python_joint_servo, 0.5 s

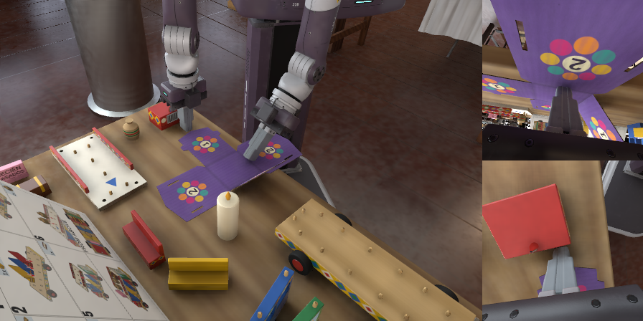R joints 49 11 92 74 -28 4 -48, 203 -367 12, -2 -2 -100, -46 89 -1, 0. L joints -53 61 31 80 -9 -35 2, 349 -235 19, 32 -59 -74, 88 48 0, 0. Torso joints 763. Base. Camera 919 -404 550, -71 18 -68, 22 98 4
right.servo_j([0.856, 0.184, 1.604, 1.295, -0.494, 0.064, -0.836])
right.gripper.move(0.000)
left.servo_j([-0.929, 1.072, 0.548, 1.400, -0.164, -0.615, 0.033])
left.gripper.move(0.000)
torso.move(0.763)
base.move(0.000, 0.000, 0.000)

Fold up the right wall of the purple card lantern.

right.servo_j([0.825, 0.195, 1.591, 1.299, -0.474, 0.065, -0.823])
left.servo_j([-0.929, 1.079, 0.547, 1.394, -0.163, -0.608, 0.033])
